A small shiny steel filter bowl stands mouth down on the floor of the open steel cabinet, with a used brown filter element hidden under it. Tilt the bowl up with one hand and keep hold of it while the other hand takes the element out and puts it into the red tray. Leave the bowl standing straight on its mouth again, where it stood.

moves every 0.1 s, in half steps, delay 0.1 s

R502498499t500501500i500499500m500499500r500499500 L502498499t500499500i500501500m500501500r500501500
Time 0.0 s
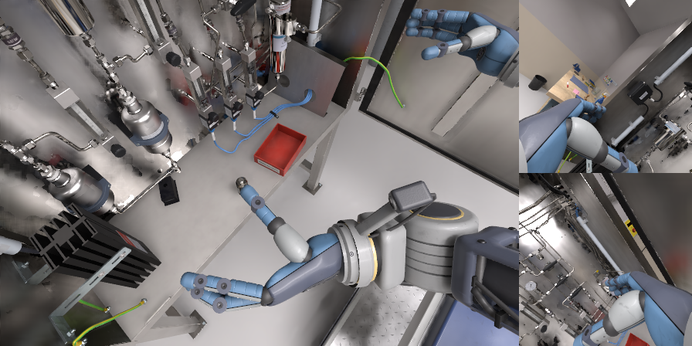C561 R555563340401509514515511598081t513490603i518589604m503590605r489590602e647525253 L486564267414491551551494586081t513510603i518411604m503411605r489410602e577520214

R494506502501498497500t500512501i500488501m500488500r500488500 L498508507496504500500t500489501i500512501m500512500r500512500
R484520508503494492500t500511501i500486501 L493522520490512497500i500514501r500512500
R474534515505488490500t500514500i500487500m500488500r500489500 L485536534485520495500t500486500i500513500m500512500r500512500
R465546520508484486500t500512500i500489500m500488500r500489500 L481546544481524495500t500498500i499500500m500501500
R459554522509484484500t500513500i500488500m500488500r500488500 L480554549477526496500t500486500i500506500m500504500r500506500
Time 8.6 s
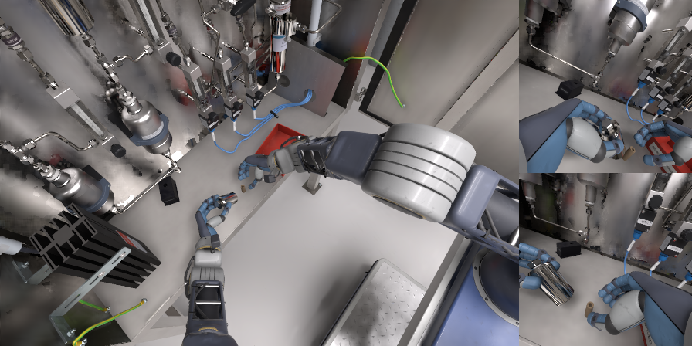C561 R480674336459584464435500576027t512520604i518559606m503559605r490560602e542575288 L465667318554521581584488447027t512480604i517442606m503441605r490447602e489594223

R493514492m500490500
R498508494t500505500i500494500m500495500r500494500e493512494
R499502498t500504500i500494500m500495500r500494500e496508495
Rt500504500r500495500e498504501
Rt500504500
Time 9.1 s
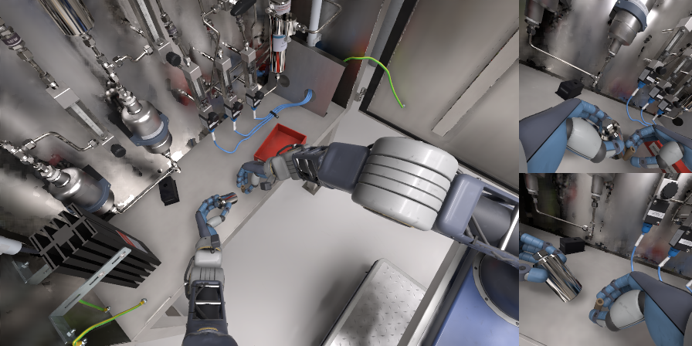C561 R479678334459584464435500576011t512526604i518550606m503550605r490551602e541578287 L465667318554521581584488447027t512480604i517442606m503441605r490447602e489594223

Rt500502499i500497499
Rt501506498i500495498m500497499
Rm500498499r500493500
Rt501503499i500497499
hold
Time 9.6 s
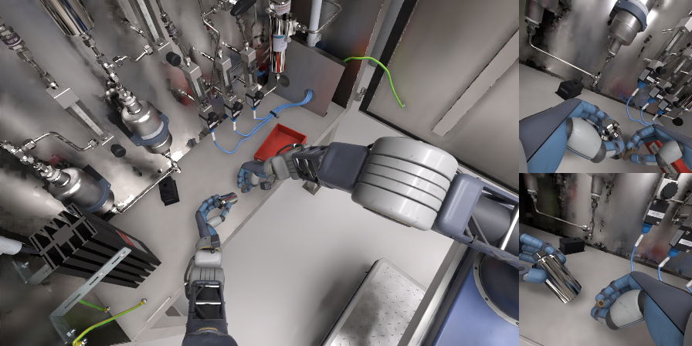C561 R479678335459584464435500576006t513529604i518548605m503548605r489545603e541578287 L465667318554521581584488447027t512480604i517442606m503441605r490447602e489594223

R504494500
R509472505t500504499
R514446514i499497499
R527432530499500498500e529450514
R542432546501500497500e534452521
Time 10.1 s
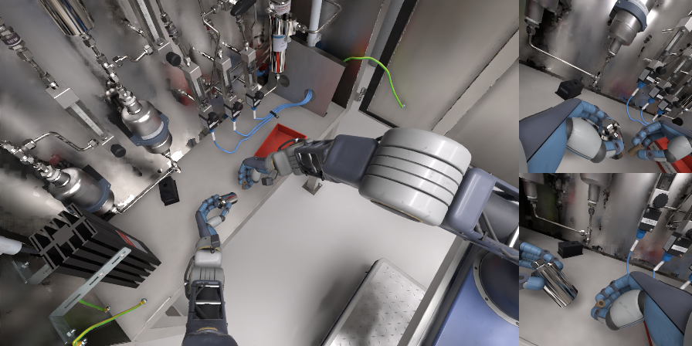C561 R481670337459584464435500576007t512529604i518548605m503548605r490543602e545570289 L465667318554521581584488447027t512480604i517442606m503441605r490447602e489594223

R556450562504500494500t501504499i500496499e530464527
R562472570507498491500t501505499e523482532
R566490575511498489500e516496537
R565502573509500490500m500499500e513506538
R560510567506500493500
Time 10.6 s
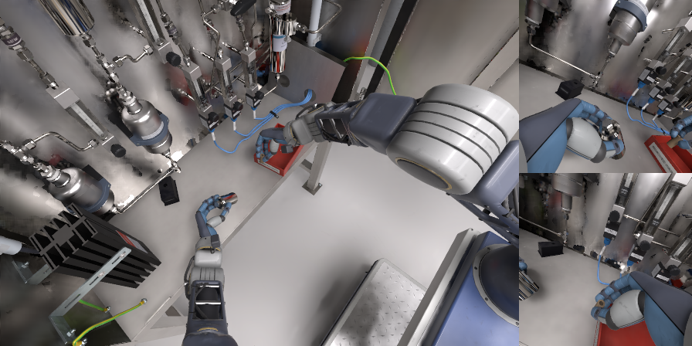C561 R497661355465589470434500575006t512529604i518548605m503548605r490543602e552565298 L465667318554521581584488447027t512480604i517442606m503441605r490447602e489594223

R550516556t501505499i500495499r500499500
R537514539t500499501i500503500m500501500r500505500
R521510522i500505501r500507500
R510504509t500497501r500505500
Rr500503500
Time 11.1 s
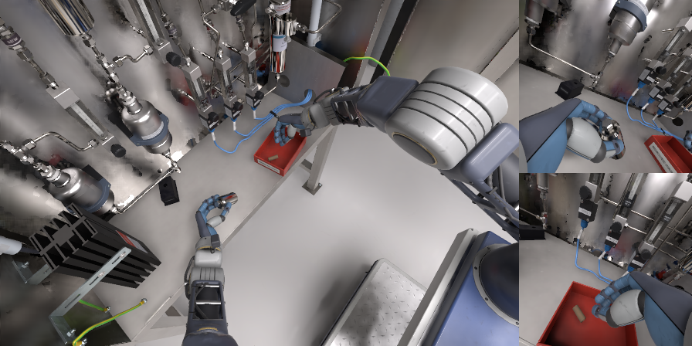C561 R507665367467590471434500575005t513531604i518548605m503548605r490548602e554568305 L465667318554521581584488447027t512480604i517442606m503441605r490447602e489594223

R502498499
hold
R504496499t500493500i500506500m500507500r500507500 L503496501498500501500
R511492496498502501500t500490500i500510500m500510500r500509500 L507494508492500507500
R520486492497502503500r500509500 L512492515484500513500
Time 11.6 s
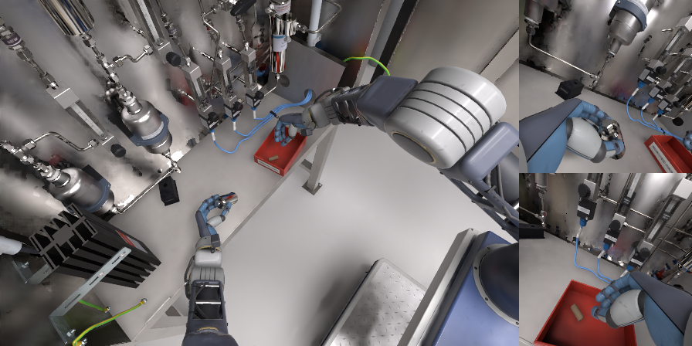C561 R508665367467590471434500575012t513527604i518552605m503552605r490553602e554568305 L465667318554523581584488447027t512480604i517442606m503441605r490447602e490592224

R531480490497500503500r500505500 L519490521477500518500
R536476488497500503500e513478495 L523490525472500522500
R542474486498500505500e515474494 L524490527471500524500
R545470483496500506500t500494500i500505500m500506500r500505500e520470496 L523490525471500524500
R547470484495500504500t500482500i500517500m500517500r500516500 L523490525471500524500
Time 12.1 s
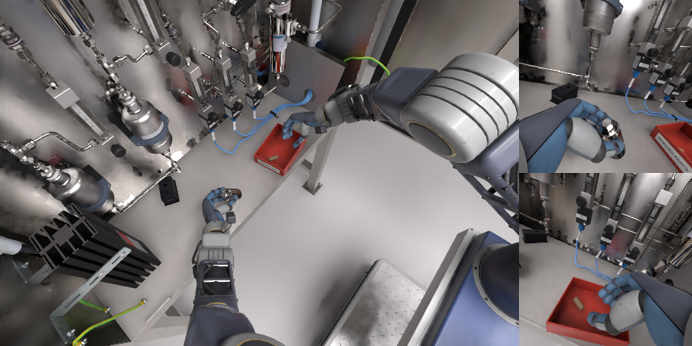C561 R517659363463588469435500576026t513520604i518559605m503559605r489560602e559560304 L470666325547551572586492450027t512480604i517442606m503441605r490447602e496578233

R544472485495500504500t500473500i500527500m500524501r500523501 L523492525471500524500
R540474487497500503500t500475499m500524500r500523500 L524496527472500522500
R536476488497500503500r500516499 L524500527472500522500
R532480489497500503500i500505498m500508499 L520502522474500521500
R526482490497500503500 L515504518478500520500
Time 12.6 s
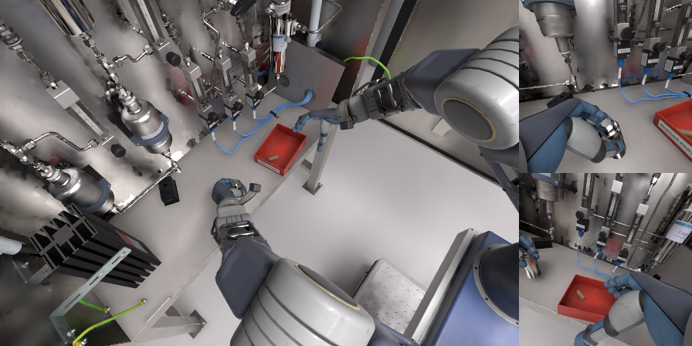C561 R527652360460585466435500576081t513491604i518587605m503588605r489588603e565553304 L476667331533577554587498451027t512480604i517442606m503441605r490447602e510566253

R520486490 L511506511482500515500
R517488493499500503500 L507504508487500511500
R513492495i500503499 L506508504491498506500
R509494496 L505514502t502485496i500510497m501506498
L502510499t501495499i500504499m500502499
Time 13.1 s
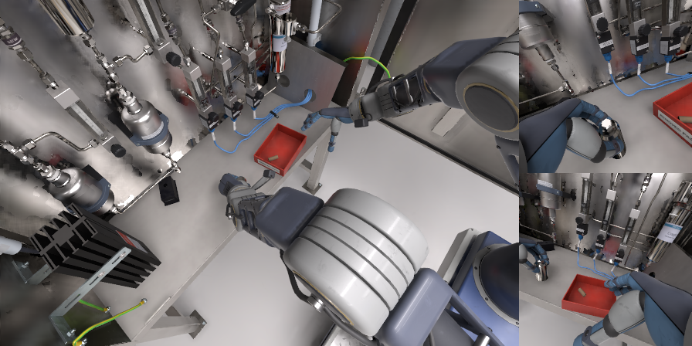C561 R532650358458584465435500576081t512489603i518587605m503590605r489590602e568550303 L478670334524587544587501452027t512480604i517442606m503441605r490447602e518565263

L500502500t500501500i500499500m500499500r500499500
L500498500t500503500i500497500m500497500r500496500
Lt500504500i500495500m500495500r500494500
Lt500513500i500486500m500487500r500486500
Lt500511500i500489500m500490500
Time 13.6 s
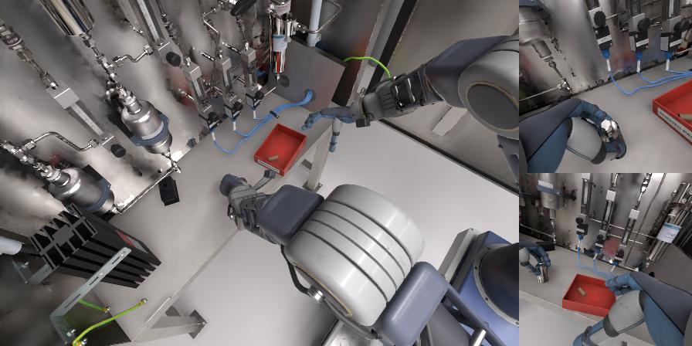C561 R532650358459584465435500576081t513489603i518588605m503590605r489590602e568550303 L478671334524587544587501452035t512485604i517437606m503436605r490442602e518565263

R502498499 Lt500507500r500488500
hold
L501498497
hold
hold
L494474485t500505500i500494500m500494500r500494500
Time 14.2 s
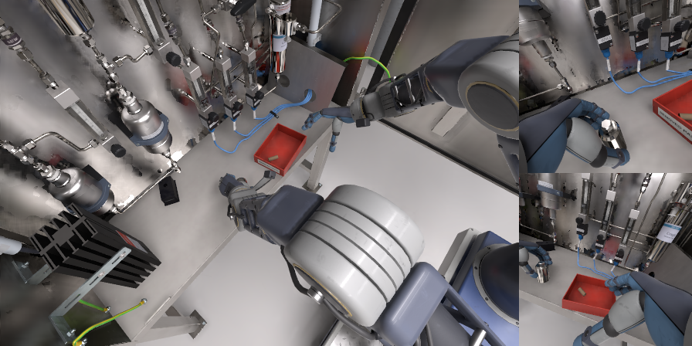C561 R532650358459584465435500576081t513489603i518588605m503590605r489590602e568550303 L478671334524587544587501452054t512494604i517428606m503428605r490428602e518565263

L490450469t500517499i500486500m500483500r500482500
L494434451i500487499
L498428439i500490498r500489499
L506430427
L515440419e520442430
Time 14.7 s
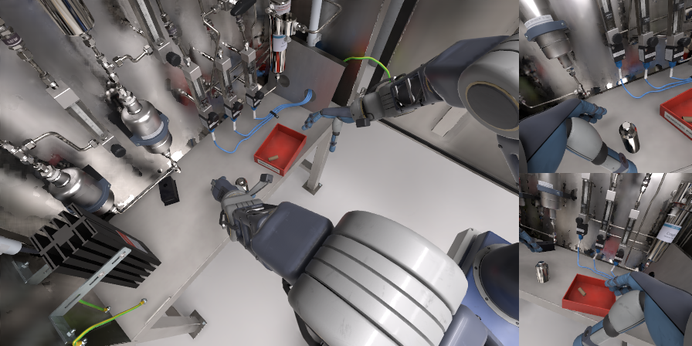C561 R532650358459584465435500576081t513489603i518588605m503590605r489590602e568550304 L476656322523587544588501452081t512510603i517414605m503411606r489410602e519551247

L521454423500502500500e524452441
L522466436
L518478452
L512488470
L507494484
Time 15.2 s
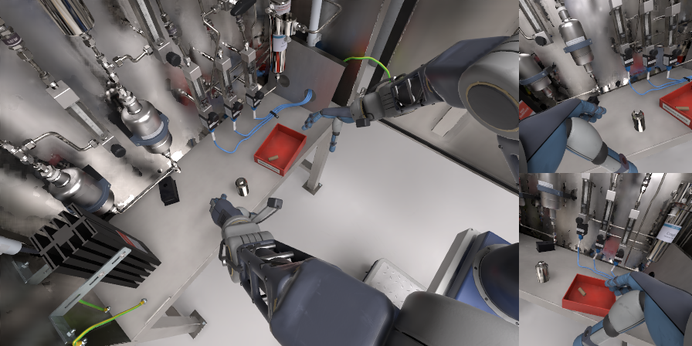C561 R532650358459584465435500576081t513489603i518588605m503590605r489590602e568551303 L480647305524587544587501451081t512511603i517413605m503411605r489410602e524542235

hold
hold
hold
hold
hold
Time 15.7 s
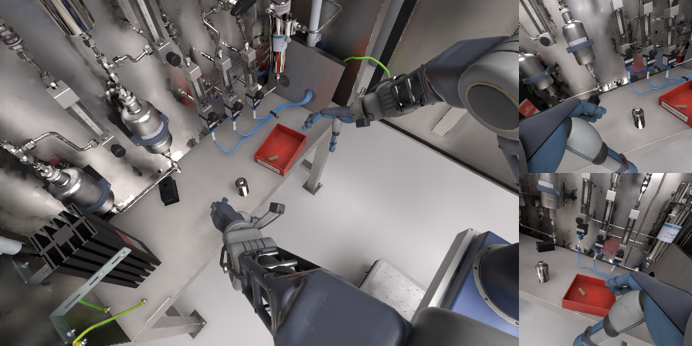C561 R532650358459584465435500576081t513489603i518588605m503590605r489590602e568551303 L481646304524587544587501451081t512511603i517413605m503411605r489410602e524541235

hold
hold
hold
hold
hold
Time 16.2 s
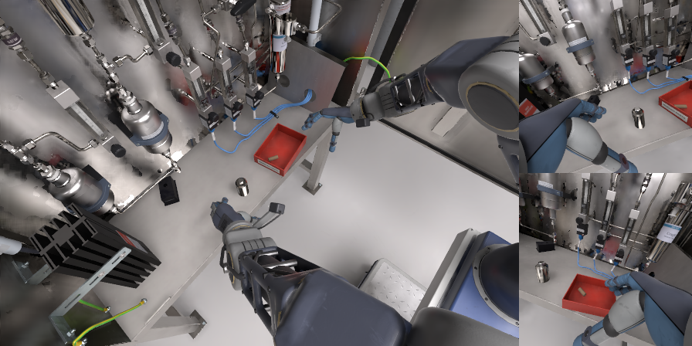C561 R532650358459584465435500576081t513489603i518588605m503590605r489590602e568551303 L481646304524587544587501451081t512511603i517413605m503411605r489410602e524541235

done
